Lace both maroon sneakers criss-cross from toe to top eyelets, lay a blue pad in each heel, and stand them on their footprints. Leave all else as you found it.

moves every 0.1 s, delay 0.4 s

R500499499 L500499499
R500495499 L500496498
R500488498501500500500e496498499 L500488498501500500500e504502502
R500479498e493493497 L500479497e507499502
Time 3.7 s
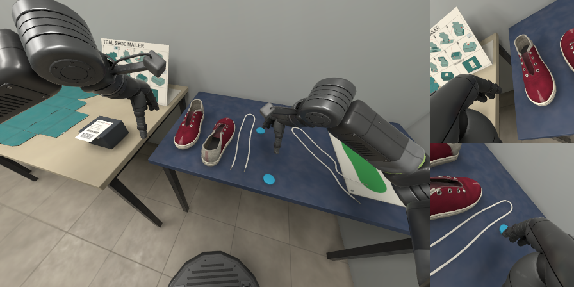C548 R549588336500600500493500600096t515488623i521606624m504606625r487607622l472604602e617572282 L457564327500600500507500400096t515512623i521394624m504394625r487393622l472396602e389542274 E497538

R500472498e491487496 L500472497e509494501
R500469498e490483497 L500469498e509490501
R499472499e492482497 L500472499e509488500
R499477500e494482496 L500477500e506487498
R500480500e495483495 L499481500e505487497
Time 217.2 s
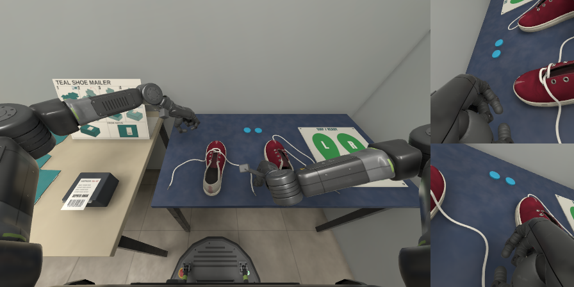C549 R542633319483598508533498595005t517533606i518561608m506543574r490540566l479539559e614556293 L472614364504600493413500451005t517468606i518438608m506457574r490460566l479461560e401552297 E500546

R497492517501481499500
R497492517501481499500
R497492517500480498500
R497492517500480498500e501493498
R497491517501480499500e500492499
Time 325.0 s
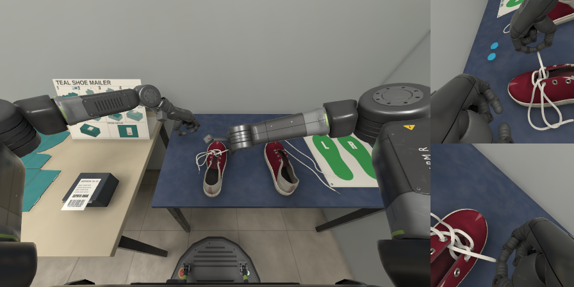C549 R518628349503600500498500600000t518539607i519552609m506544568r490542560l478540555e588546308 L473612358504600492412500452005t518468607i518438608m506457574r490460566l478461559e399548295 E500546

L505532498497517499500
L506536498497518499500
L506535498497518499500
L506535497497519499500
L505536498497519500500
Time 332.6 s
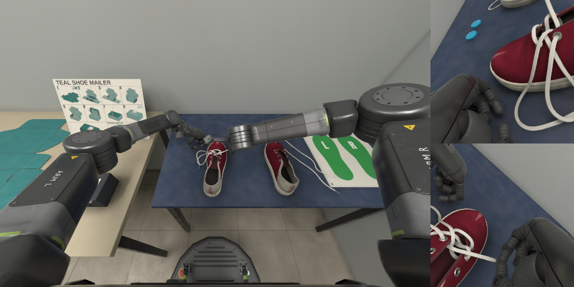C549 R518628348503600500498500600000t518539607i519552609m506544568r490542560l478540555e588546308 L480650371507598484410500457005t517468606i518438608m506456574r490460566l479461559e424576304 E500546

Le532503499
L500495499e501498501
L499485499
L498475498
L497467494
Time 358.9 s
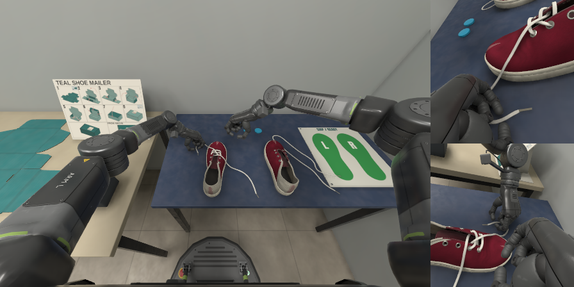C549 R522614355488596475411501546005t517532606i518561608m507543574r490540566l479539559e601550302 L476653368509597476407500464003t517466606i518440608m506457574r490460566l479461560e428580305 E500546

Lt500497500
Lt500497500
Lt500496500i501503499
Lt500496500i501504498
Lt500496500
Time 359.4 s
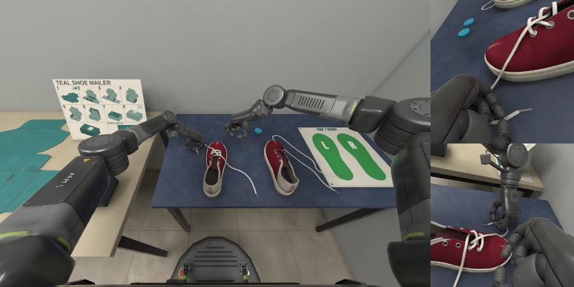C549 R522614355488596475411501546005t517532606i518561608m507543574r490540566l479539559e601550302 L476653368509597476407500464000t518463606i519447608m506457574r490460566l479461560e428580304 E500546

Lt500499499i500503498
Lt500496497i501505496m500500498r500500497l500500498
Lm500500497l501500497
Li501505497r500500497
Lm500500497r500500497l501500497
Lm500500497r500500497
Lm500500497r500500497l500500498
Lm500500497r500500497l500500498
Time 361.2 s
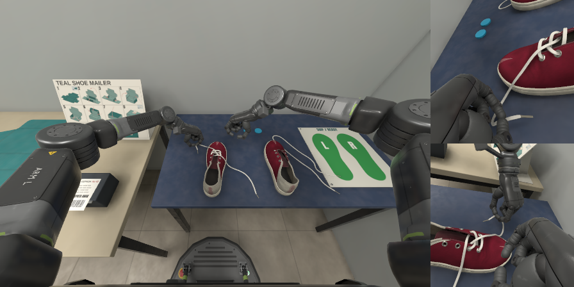C549 R522614355487596475411500546005t517532606i518561608m507543574r490540566l479539559e601551302 L476642367507598482415496447000t518461607i519448609m506456566r490459559l478459553e415569303 E500546

R500499499501500500500 L503483491504480505500m500500499r500499499l500500499e506467500
R500499499 L503484491504480506500m500499498r500499498e502483499
L503484492505480506500e500493499
L503483494505480506500l501499499e502495500
L503483493505479506500e507493502
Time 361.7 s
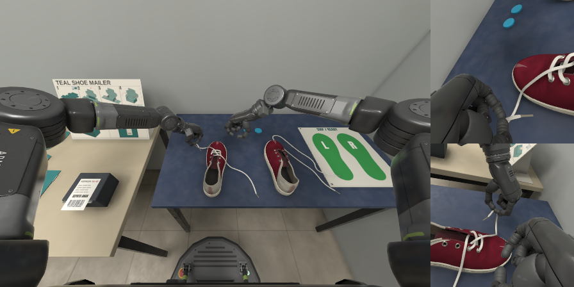C549 R522614355487596475411500546005t517532606i518561608m507543574r490540566l479539559e601550302 L477634363502600491438494422000t518461607i519448609m506456567r490459560l478460554e411547302 E500546

L504484491505479506500e512491504
L506487484505481505500e515492505
L510490475504483505500m500500499e516491505
L511494468503487504500e515494505
L511502466e513500505
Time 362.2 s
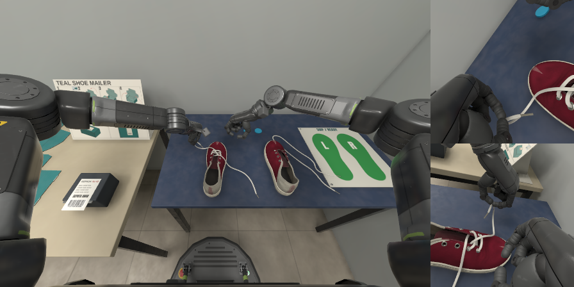C549 R522614355487596476411500545005t517532606i518561608m507543574r490540566l479539559e601550302 L479626360493600498469496405000t518461607i519448609m506455565r490458558l479459553e412541302 E500546

L507505474e507503503
L503502487
Lt500497499i501503498m500501502r500500501l500501501
hold
L500499499m500501503r500501502l500501502
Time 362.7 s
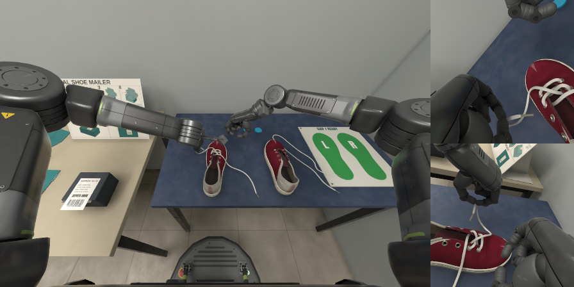C550 R522613355487596476411500546005t517532606i518561608m507543574r490540566l479539559e601550302 L483623347487599502490500400000t518461607i519448609m506455564r490458558l479459552e418537304 E500546

hold
hold
hold
hold
L504501498m500500501
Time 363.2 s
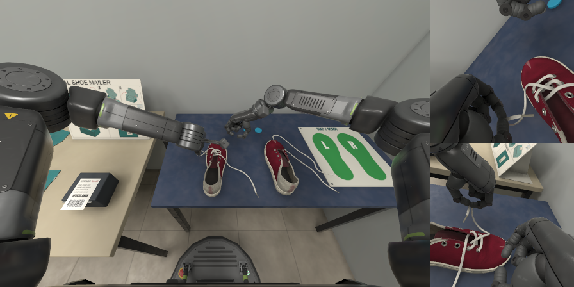C549 R522613355487596476411500546005t517532606i518561608m507543574r490540566l479539559e601550302 L484624345487599501490500400000t518461607i520448609m506456567r490459559l478460554e419538305 E500546

L508502498
L507502498
hold
hold
hold
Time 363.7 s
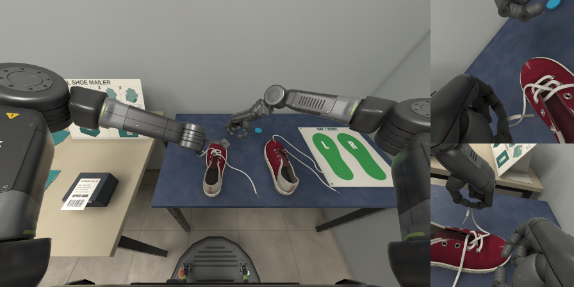C549 R522613355487596476411500545005t517532606i518561608m507543574r490540566l479539559e601550302 L485624345487599501490500400000t518461607i520448609m506457568r490459560l478460555e420538305 E500546

hold
hold
hold
L501500499
L503501498
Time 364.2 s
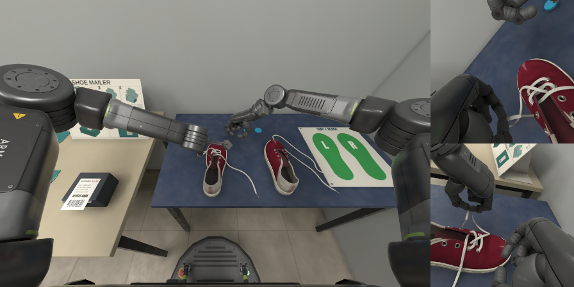C549 R522613355487596476411500545005t517532606i518561608m507543574r490540566l479539559e601550302 L486625345487599501490500400000t518461607i520448609m506457568r490459560l478460555e421539306 E500546

L504502497
L504502497
hold
hold
hold
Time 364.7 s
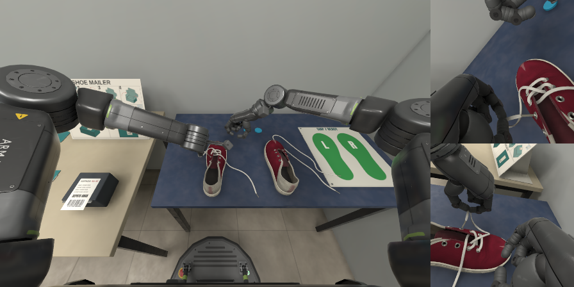C549 R522613355487596476411500546005t517532606i518561608m507543574r490540566l479539559e601550302 L487625344487599501490500400000t518461607i520448609m506457568r490459560l478460555e422539306 E500546

hold
hold
hold
L499499498
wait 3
L502501498500498500500
L504503496499498499500
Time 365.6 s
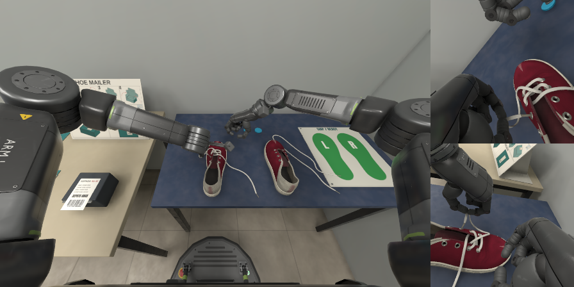C549 R522613355487596476411500546005t517532606i518561608m507543574r490540566l479539559e601550302 L488626344487599501490500400000t518461607i520448609m506457568r490459560l478460555e423540306 E500546

L504504496498500495500
L502505498496503491500
L500505500494507487500
L500505502493511485500e474507491
L500505502493514486500
L502504502495514489500
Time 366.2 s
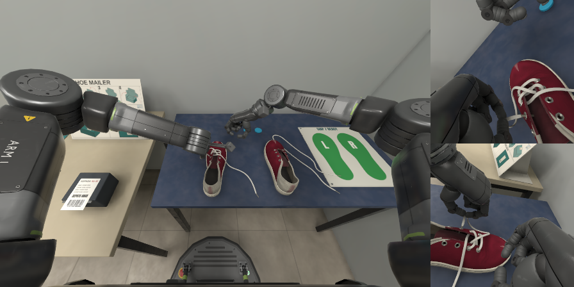C549 R522613355487596476411500546005t517532606i518561608m507543574r490540566l479539559e601550302 L489628343491600499491498400000t518461607i520448609m506457568r490459560l478460555e423541306 E500546

L505503500499512496500
L507501497504509504500
L508501496509508507500
L507500495514508505500
L504500496517508501500
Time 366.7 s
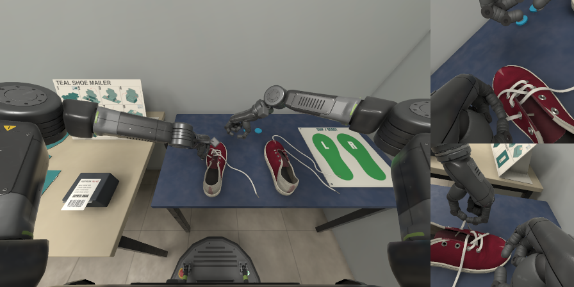C549 R522614355487596476411500546005t517532606i518561608m507543574r490540566l479539559e601550302 L491631344510599489470492405000t518461607i520448609m506457568r490459560l478460555e412545303 E500546

L502499497518508499500
L501499497515507498500e489515496
L501499497512505498500
hold
hold
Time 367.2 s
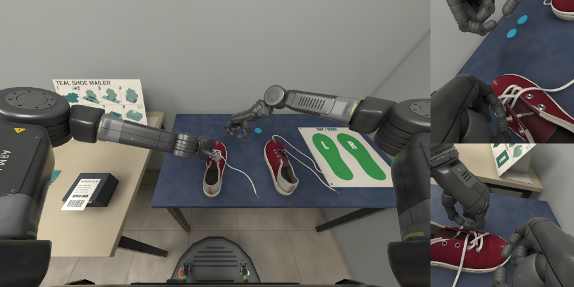C549 R522614355487596476411500545005t517532606i518561608m507543574r490540566l479539559e601550302 L494631343503600508457508410000t518461607i520448609m506457568r490459560l478460555e413548303 E500546

hold
hold
Lt500498499r500500501
Lt500501499i500499499m500500502r500500502l501500502
Lt500505499i499493499m500500505r500499503l501501504
Lt500507500i499490499m500500506r500500504
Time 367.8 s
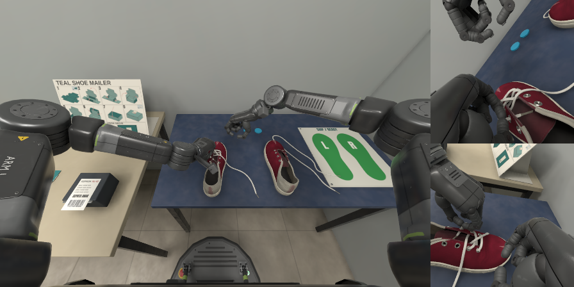C549 R522614355487596476411500546005t517532606i518561608m507543574r490540566l479539559e601550302 L494632343505598521452521415000t518461607i520448609m506457568r490459560l478460555e410553302 E500546

Lm500501503r500500502
Li499496500m500500502r500500502l500500502
Lr500501501
hold
Lr500501501e498504499
Le493517496
L500499499e487530492
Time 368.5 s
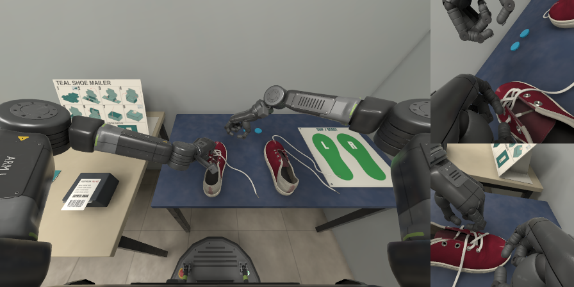C549 R522614355487596476411500545005t517532606i518561608m507543574r490540566l479539559e601550302 L494632343505598521452521415005t518467607i518438608m506457574r490459565l479461559e410553302 E500546

Le486537489
Le488538488
Le491538487
Le493538486
Le495538485
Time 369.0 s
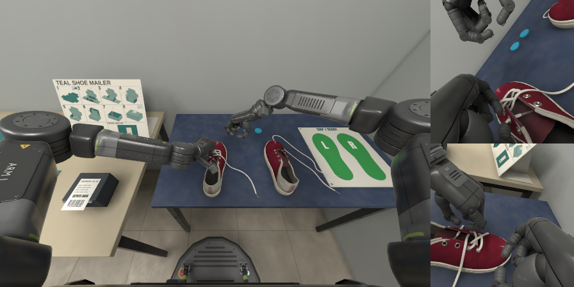C549 R522614355487596476411500546005t517532606i518561608m507543574r490540566l479539559e601550302 L495631343505598521452521415005t518468607i518438608m506457574r490460566l479461560e407559301 E500546

Le499537485
Le500537483
Le503536483
Le505536482
L500499499e508535482
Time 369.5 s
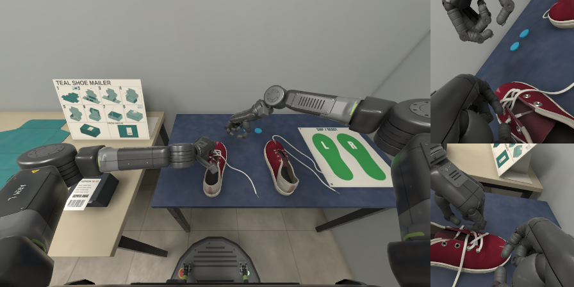C549 R522614355487596476411500546005t517532606i518561608m507543574r490540566l479539559e601550302 L495631343505598521452521415005t518468607i518438608m506457574r490460566l479461560e403578294 E500546

L497492499e504522488
L493485499500501500500
L488480502499505500500
L484478505497509501500
L481480507494513502500
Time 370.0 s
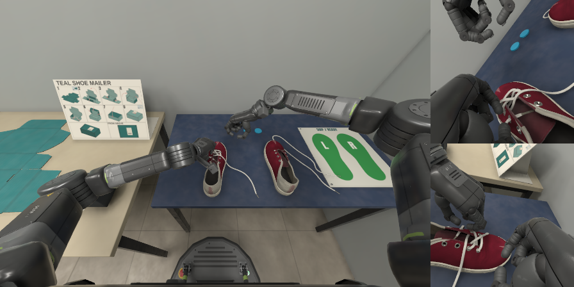C549 R522614355487596476411500546005t517532606i518561608m507543574r490540566l479539559e601551302 L494631343505598521452521415005t518468607i518438608m506457574r490460566l479461560e405596286 E500546

L480481508493515502500
L480483509492516501500
L481484508492517501500
R499497496502500498500 L481483508493517501500
R498495494505500497500 L480483508493516501500
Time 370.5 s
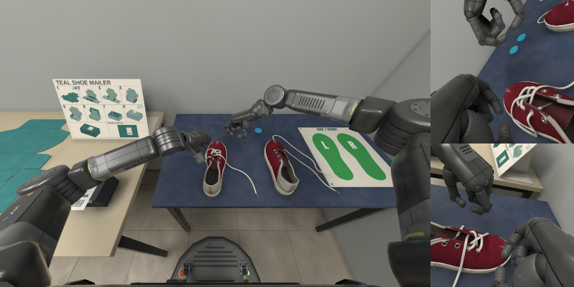C549 R522613355487596476411500545005t517532606i518561608m507543574r490540566l479539559e601550302 L487622345506599515441515421005t518468607i518438608m506457574r490460566l479461560e400590285 E500546

R496493491509500496500 L482484508493515501500
R495492490511500495500 L484486507493514501500
R496493491509500495500 L488488505495512501500
R498494493507500496500 L491491503497508501500
R499496496 L496496501498505501500
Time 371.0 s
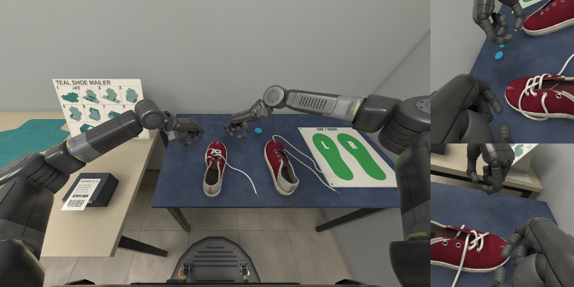C549 R522613354490597480411500546005t517532606i518561608m507543574r490540566l479539559e602549301 L477614349506600500421505439005t518468607i518438608m506457574r490460566l479461560e395579286 E500546

hold
R500499499 L500499499
hold
hold
R498500498501503499500t500501500i500499500
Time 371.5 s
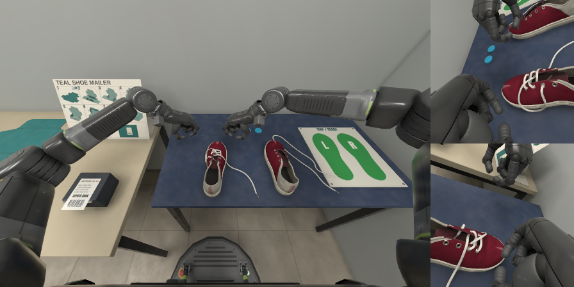C549 R520610351496600492411500545005t517532606i518561608m507543574r490540566l479539559e604542300 L473610351504600492412500452005t518468607i518438608m506457574r490460566l479461560e396576289 E500546

R496502497501507498500t500503499i500498499m500500499r500500498l500500499
R493503495500513498500t500501500i500499500m500500501r500500501l500499500e489479502
R492505493500516498500t500503499i500497499m500500498r500500498l500500499
R490505492500518498500m500500497r500500497l501500497e483474503
R490506492500519498500t500500501i500500501m500500501r500500501l500500501e483481504
R490506492500520498500r500500502e486491505
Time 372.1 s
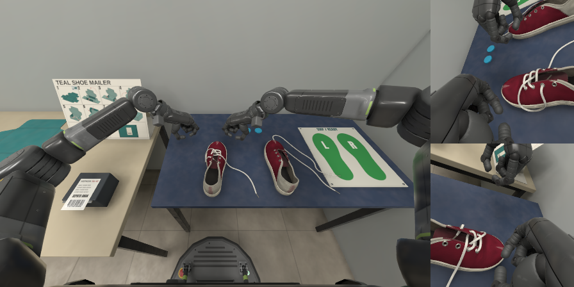C549 R520611351497600493413501549004t517533606i518561608m507543574r490540565l479539559e603540300 L472610351504600492412500452005t518468607i518438608m506457574r490460566l479461560e396576289 E500546

R490507492501520498500t500498501i500502501m500500502r500500502l500500502e490501506
R489505493501520498500m500501501r500500501
R490505494501520498500
R490506493500520498500
R490506493500520498500
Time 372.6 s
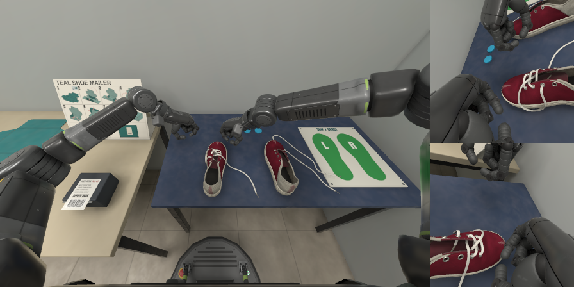C549 R515614348498600493432504573002t517535606i518559608m507543573r490540565l478539559e595530301 L473611351504600492412500452005t518468607i518438608m506457574r490460566l479461560e396576289 E500546

R489505493501520498500
R489506493501520498500
R490506493501519498500e474501509
R490506493500520497500
R490506492500520497500
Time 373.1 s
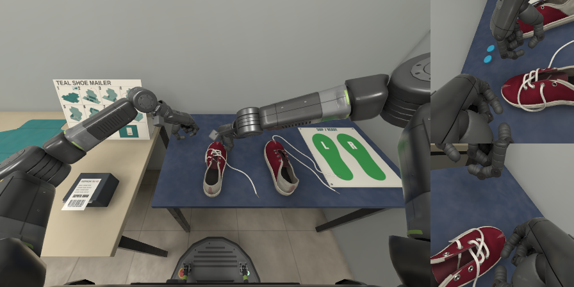C549 R510618345500600494460505592004t517534607i518560608m507544574r490540566l479539559e589532305 L473611351504600492412500452005t518468607i518438608m506457574r490460566l479461560e396576289 E500546

R490506492500519498500
R492511492500518498500e478517508
R493515494500516498500e482525508
R496520495500510499500e490533507
R500521497e499531504 Le500498500
